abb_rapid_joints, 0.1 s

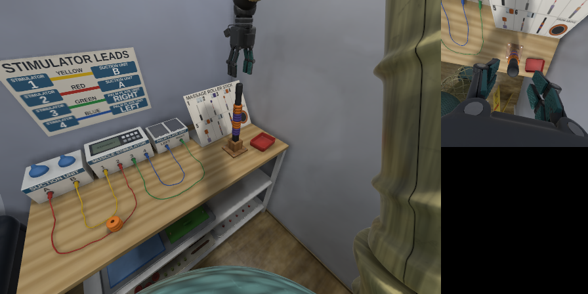R joints 151 1 4 76 -3 -75 161, 828 -200 427, 0 0 -100, 39 -92 0, 66. Torso joints 538. Head -9 40. Camera 134 -14 616, 76 -11 -65, -15 -99 0
MoveAbsJ [151.0,1.2,4.2,75.6,-3.0,-75.4,160.9], vmax, fine, tool0;
g_MoveTo 66.0;
Set_torso [538.2];
Set_head [-8.6,40.2];

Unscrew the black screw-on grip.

MoveAbsJ [151.1,-2.4,-0.4,78.4,2.2,-72.7,160.8], vmax, fine, tool0;
g_MoveTo 49.4;
Set_head [-8.6,40.1];
